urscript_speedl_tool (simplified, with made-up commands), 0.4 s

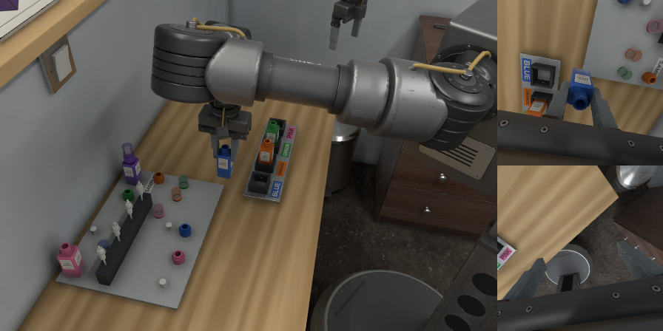R 308 611 1231, 0 100 0, 68 0 73, 110. L -38 684 771, -1 100 1, -97 -1 25, 33. Base. Camera 815, 2 68 73, 100 -3 0

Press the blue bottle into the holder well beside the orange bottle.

right: speedl(in_tool([0.000, 0.000, 0.000, 0.00, 0.00, 0.00]), a=5)
right: rq_move(0)
left: speedl(in_tool([-0.059, -0.153, 0.009, 0.01, 0.00, -0.05]), a=5)
left: rq_move(202)
set_base([0.000, 0.000, 0.000])
